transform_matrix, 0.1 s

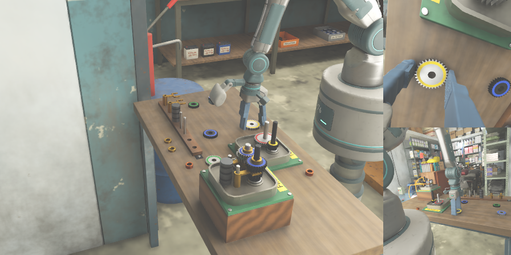R 484 47 812, 10 2 -100, 97 23 10, 66. Base. Camera 846 1301 1567, -11 -85 -51, -99 13 0
matrix: -0.226 0.969 0.097 0.484 0.974 0.225 0.023 0.047 0.001 0.100 -0.995 0.812; gripper: 0.066
base: 0.000 0.000 0.000

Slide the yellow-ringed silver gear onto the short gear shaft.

matrix: -0.227 0.969 0.096 0.484 0.974 0.226 0.024 0.047 0.001 0.099 -0.995 0.811
